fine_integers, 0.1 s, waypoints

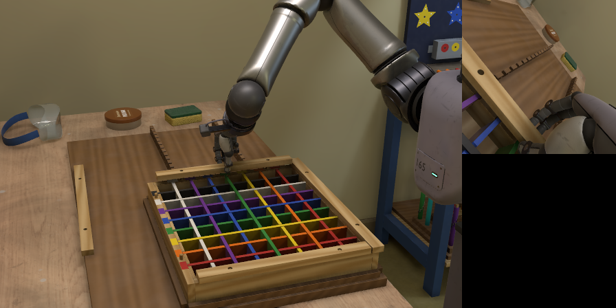R 425 -280 87, 0 0 -100, 3 -100 0, 17, tips 13 25 104, 20 55 105, 5 54 105, -8 29 52. Base. Camera 759 868 636, -26 -88 -40, -96 29 0
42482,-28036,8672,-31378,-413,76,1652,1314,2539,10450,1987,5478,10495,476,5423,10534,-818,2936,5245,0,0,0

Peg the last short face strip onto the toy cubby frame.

42558,-27997,8324,-31415,-487,2,158,1474,4587,9690,1866,4484,10196,443,4249,10061,-820,2928,5243,-7,39,0
